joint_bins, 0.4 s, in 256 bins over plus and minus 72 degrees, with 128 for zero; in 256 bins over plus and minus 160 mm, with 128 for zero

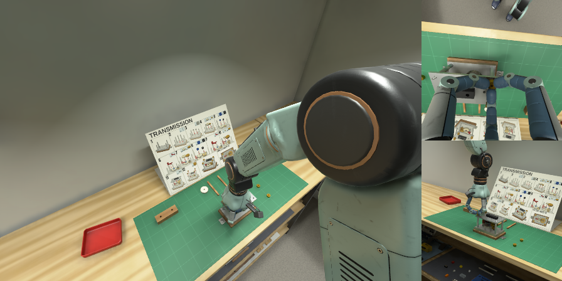R joints -12 20 124 -3 29 -80, 371 80 89, 0 0 -100, -8 100 0, 10, tips 0 -13 132, 12 6 132, -12 6 132. Torso joints 269. Base. Camera 57 200 725, 75 -8 -66, -11 -99 0

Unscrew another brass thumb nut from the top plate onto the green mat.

128 128 128 128 128 36 0 128 127 129 130 128 129 127 129 129 128 128 128 128
